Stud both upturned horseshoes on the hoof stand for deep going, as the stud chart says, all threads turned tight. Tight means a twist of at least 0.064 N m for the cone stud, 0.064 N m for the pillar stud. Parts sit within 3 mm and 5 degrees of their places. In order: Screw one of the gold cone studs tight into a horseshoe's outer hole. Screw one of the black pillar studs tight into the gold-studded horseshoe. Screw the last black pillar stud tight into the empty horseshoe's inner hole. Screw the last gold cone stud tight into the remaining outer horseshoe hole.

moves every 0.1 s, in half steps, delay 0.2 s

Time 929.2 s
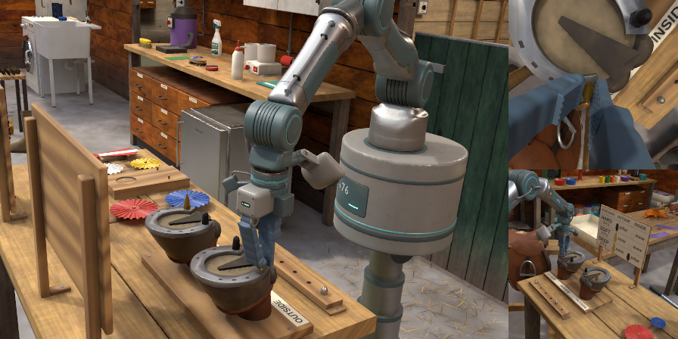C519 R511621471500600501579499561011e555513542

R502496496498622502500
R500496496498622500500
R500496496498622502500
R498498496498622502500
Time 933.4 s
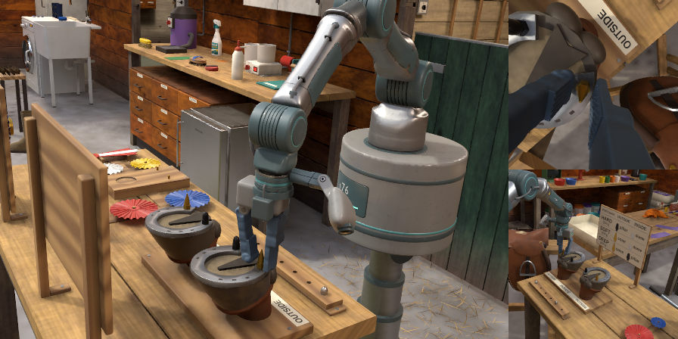C519 R512622469500600500596500471023e556513542

R499496512502384500500
R497498510502386500500
R493496511500386498500
R493498511500386500500
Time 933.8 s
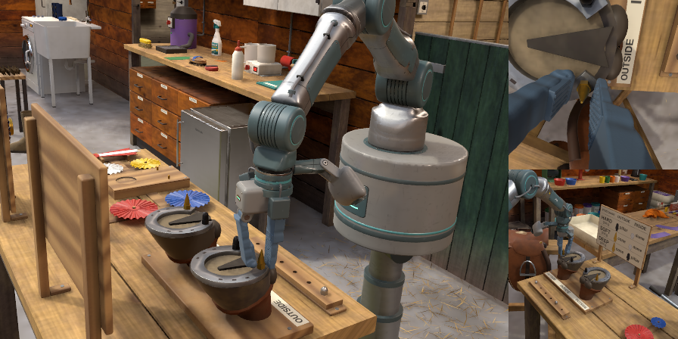C519 R512622471500600500586500551023e556512543

R493496509500386500500
R493496507502386500500
R492496503502386500500
R492498501500388500500
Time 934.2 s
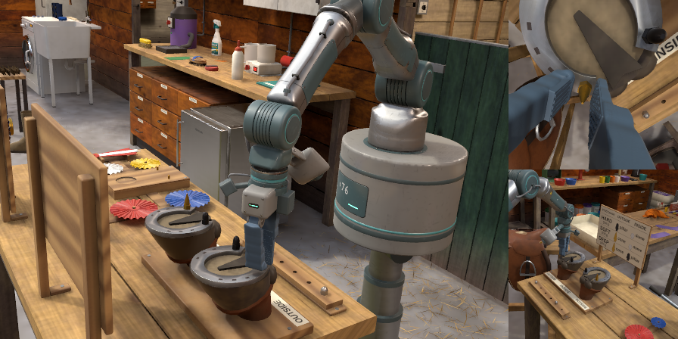C519 R510622472500600500521500598023e555512543

R494498501500408500500
R496496498500434500487
R500496498500464502500
R504496498
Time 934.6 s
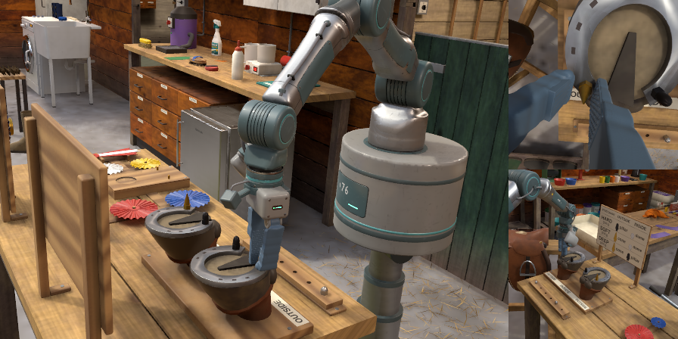C519 R509622472501600500452500588023e554513543

hold
R504496504498502500496
hold
hold
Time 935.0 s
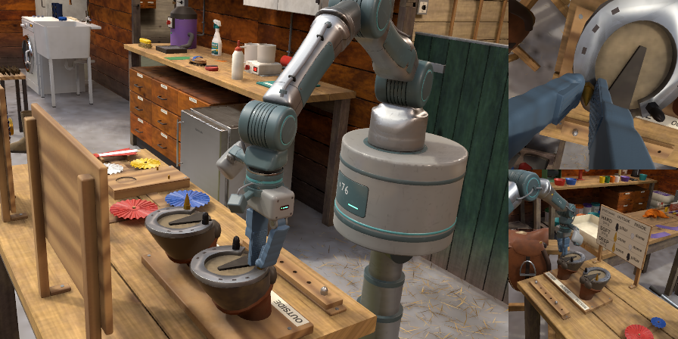C519 R508622471500600501443499582012e554513543

R502496504
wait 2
R504496504500524498500
R506496503500552498500
R508496503498586500500
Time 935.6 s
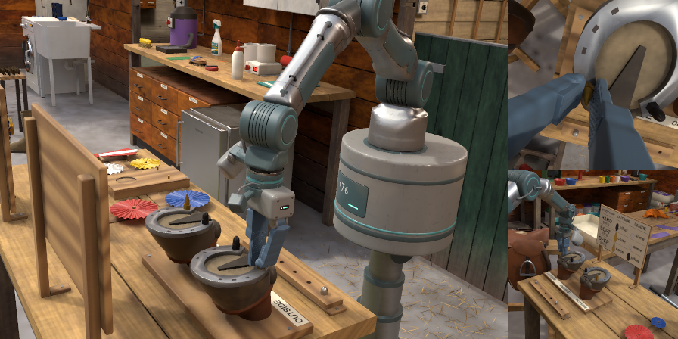C519 R508622471500600500444500583012e554513543

R508496503498608500500
R510496503498620500500
R510496501498622500500
R510496499498622500500
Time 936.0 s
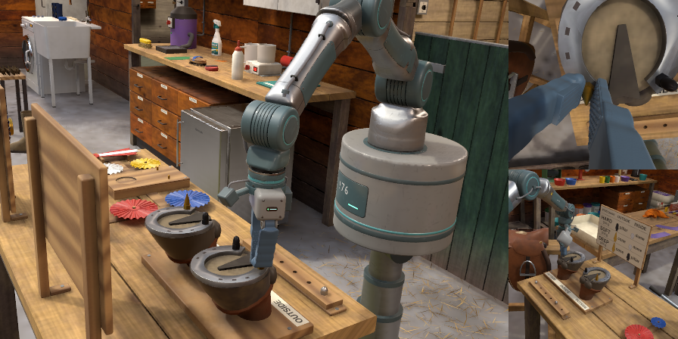C519 R509622472500600501505499600012e555513543

R508496497498622500500
R508496495496622500500
R505496493496622500500
R503496494496622502500
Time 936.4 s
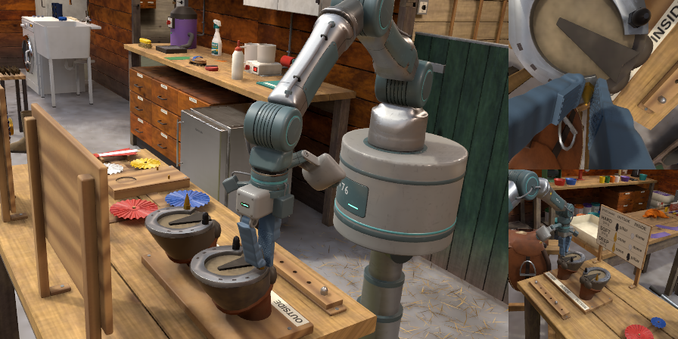C519 R511622471500600501580499560012e555513542

R501496494498622502500
R499496494498622502500
R497496494496622502500
R497496494496622502500
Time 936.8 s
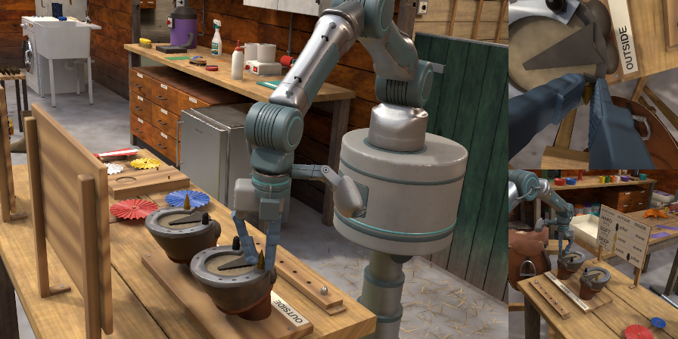C519 R511622470501600501597500477012e555514541

R496496496498622502500
R494496499500622502500
R494496499500620504500
R492496501500620504500
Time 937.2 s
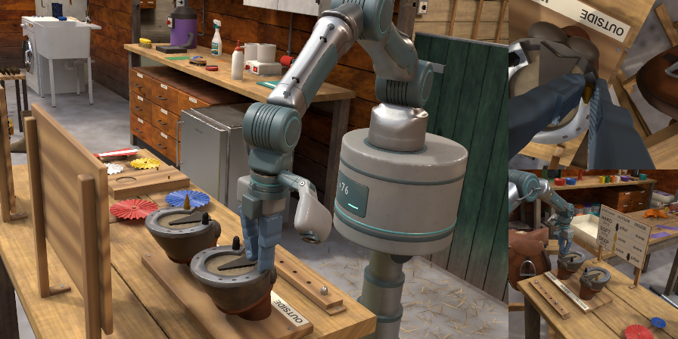C519 R511622469501600500544500410012e555515541

R492496503500622502500
R494496505500622502500
R495496507500622502500
R495496509500622502500
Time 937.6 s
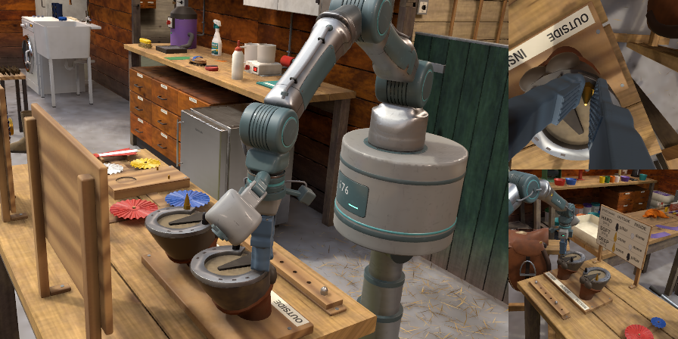C519 R509622468501600500460500408012e554516541

R497496508502618502500
R499496508502598502500
R501496508502572500511
R499496506500538500500
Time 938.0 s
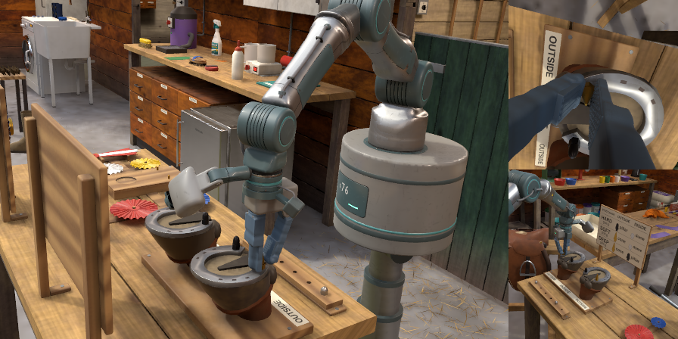C519 R508622469500600500405500469012e554515542

R496498504500514500500
hold
hold
hold
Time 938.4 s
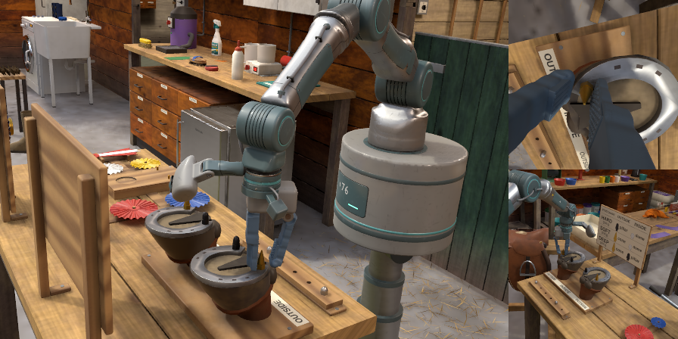C519 R507622470500600500400500494023e554515542

R502496504
hold
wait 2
R500496502500476500500
R500496498500448500500
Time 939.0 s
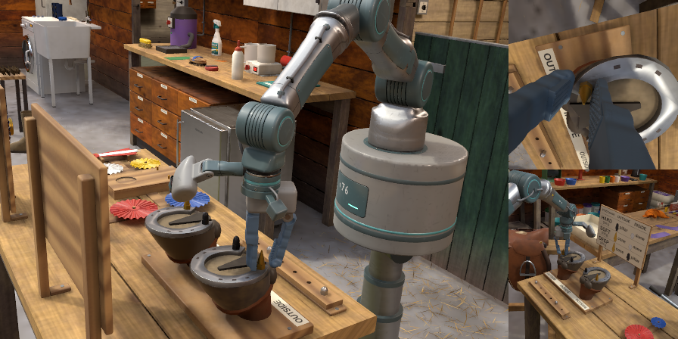C519 R507622470500600500400500493023e554515542

R502496496500418498500
R503498494500396498500
R506496495500384500500
R510496497500380500500
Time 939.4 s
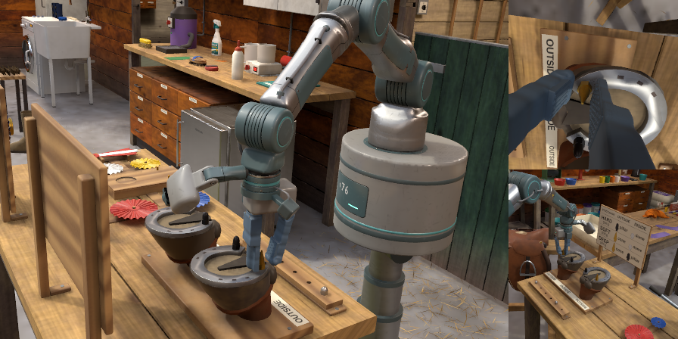C519 R507622468501600500417501444023e553517541

R512496499500380500500
R512498499500380498500
R512498501500382498500
R513496505500382498500
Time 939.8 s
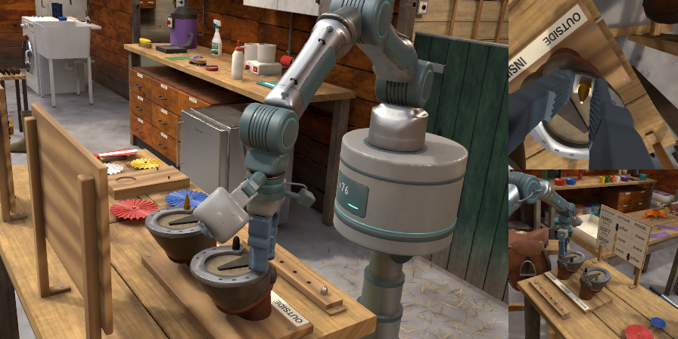C519 R509622467500600501489501401023e555517540

R511496507498382498500
R509496509498380498500
R507496511500380498500
R507496511502382500500
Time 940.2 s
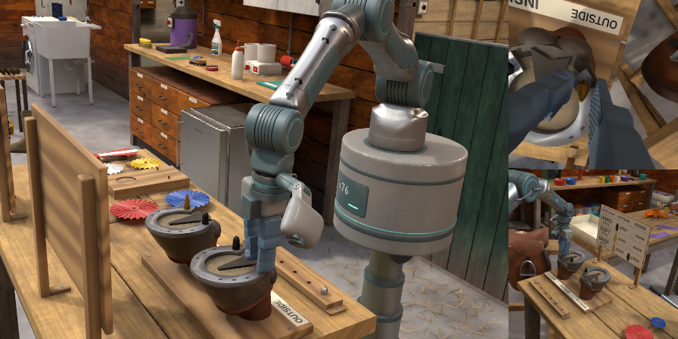C519 R511622468500600500567500426023e555515541

R505496512502382500500
R503498514500382498500
R499496514500380498500
R499496514500380498500
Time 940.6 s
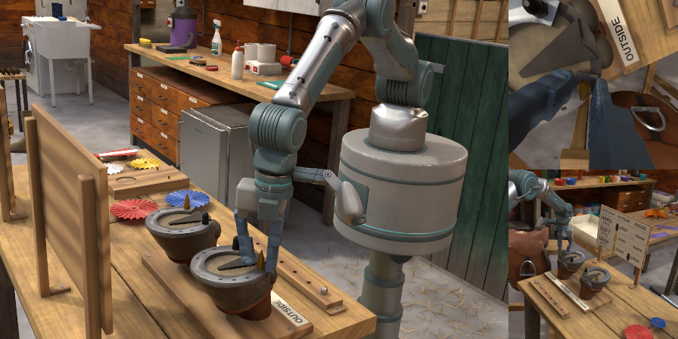C519 R512622470500600500600500502023e556513542

R497496512502382500500
R495498511502386500500
R495498507500404500500
R496498502500430500478
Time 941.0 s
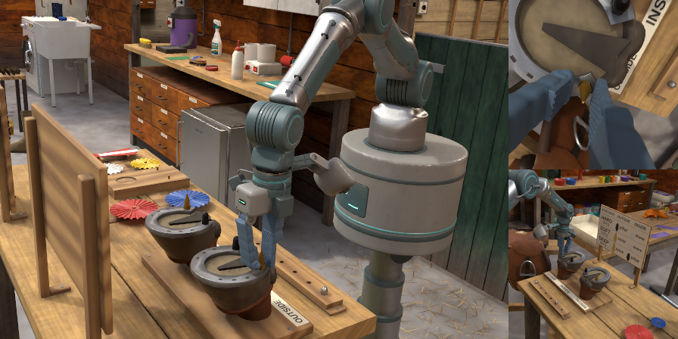C519 R511622472500600500565500576023e555512543

R498496500500464500500
hold
R500496502500498500500
hold
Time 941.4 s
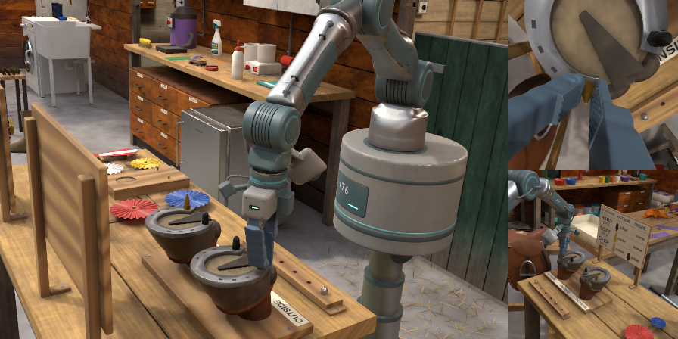C519 R510622471501600500537500593011e555513543

hold
hold
hold
R502496502498524502500
R504496502498550502500
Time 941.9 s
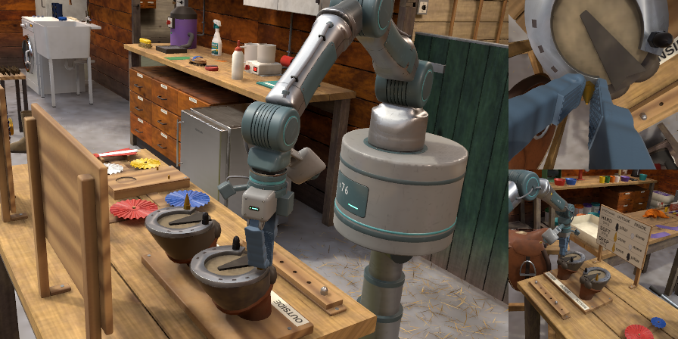C519 R510622471501600501537499593011e555513542

R504496500498580502500
R506496497498602502500
R504496498498614502500
R504496496498614502500
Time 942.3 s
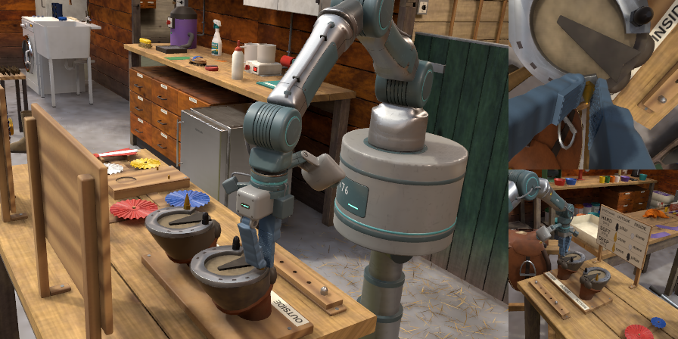C519 R511622471500600501578499562011e555513542

R502496496496614502500
R502496496496614502500
R500496496498616502500
R498496496500616502500
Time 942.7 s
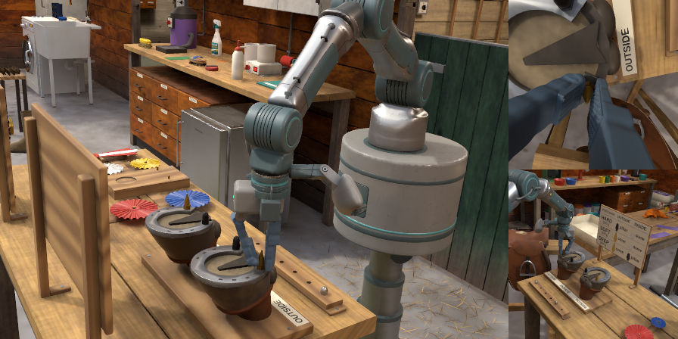C519 R511622470501600500599499485011e555514542

R498496496500614504500
R496496498500614504500
R496496498500614504500
R496496500500616504500
